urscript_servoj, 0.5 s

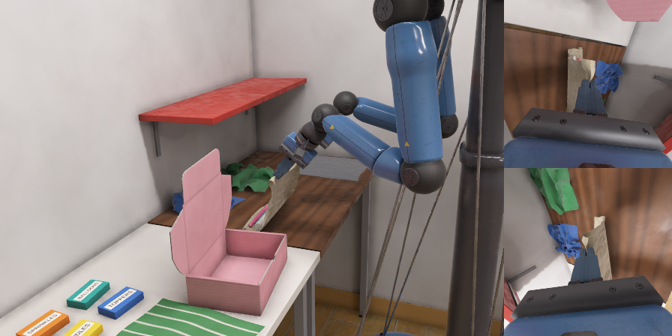R joints -28 -19 130 -18 -76 -63, 422 -106 194, 63 0 -77, -77 0 -63, 2. L joints -28 -19 131 -18 -77 -63, 420 107 194, 63 0 -78, 78 0 63, 2. Torso joints 776. Base. Camera -91 1332 642, 42 -86 -31, -90 -42 -5
servoj([-0.4972, -0.3265, 2.2732, -0.3128, -1.3337, -1.1009]) # right
rq_move(250) # right
servoj([-0.4969, -0.3295, 2.2777, -0.3127, -1.3381, -1.0968]) # left
rq_move(249) # left
set_torso([0.776])
set_base([0.000, 0.000, 0.0000])

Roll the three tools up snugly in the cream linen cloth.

servoj([-0.4909, -0.3118, 2.2853, -0.3151, -1.3420, -1.1133]) # right
rq_move(246) # right
servoj([-0.4961, -0.3120, 2.2902, -0.3241, -1.3540, -1.1095]) # left
rq_move(242) # left
